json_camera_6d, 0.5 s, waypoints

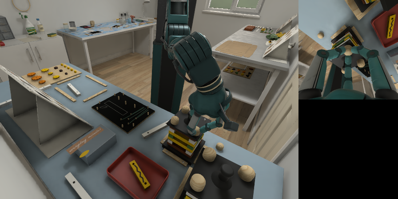R 147 86 474, -5 74 67, -96 -23 17, 18, tips 0 -17 153, 15 9 153, -15 9 153. Base. Camera 501, 3 -81 -58
{"arm": {"position": [0.147, 0.086, 0.474], "rotation": [-0.280, 0.638, -0.718, -0.959, -0.227, 0.173], "gripper": 0.018, "thumb": [0.000, -0.017, 0.153], "index": [0.015, 0.009, 0.153], "middle": [-0.015, 0.009, 0.153]}, "base": [0.000, 0.000, 0.000]}

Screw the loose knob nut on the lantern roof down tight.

{"arm": {"position": [0.148, 0.082, 0.470], "rotation": [-0.825, 0.353, -0.442, -0.563, -0.579, 0.590], "gripper": 0.003, "thumb": [0.000, -0.012, 0.153], "index": [0.007, 0.004, 0.150], "middle": [-0.007, 0.004, 0.150]}, "base": [0.000, 0.000, 0.000]}
